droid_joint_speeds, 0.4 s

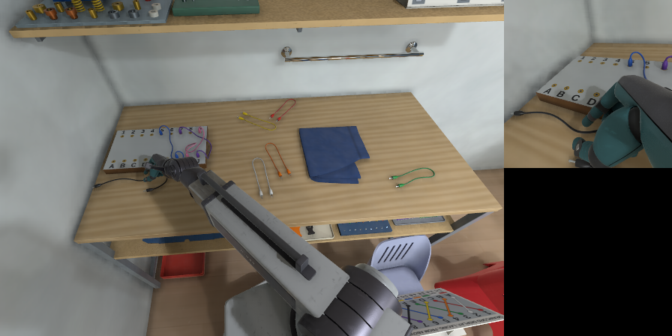R joints -39 80 61 28 -28 28, 547 503 906, -13 71 -69, 99 16 -3, 4, tips 15 31 122, 16 64 122, 7 37 87, -9 32 78, -19 32 70. Torso joints 635. Base. Head -5 53. Camera 27 166 1606, 60 -5 -80, -8 -100 0

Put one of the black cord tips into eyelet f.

[0.09, -0.13, -0.083, 0.03, 0.11, -0.03, 0.96, 0.000, 0.000, 0.000, 0.000, 0.000, 0.000, 0.000, 0.000, 0.000, 0.000, 0.000, 0.000, 0.000, 0.000, 0.000, 0.000, 0.000, 0.000, 0.000, 0.00, 0.00]
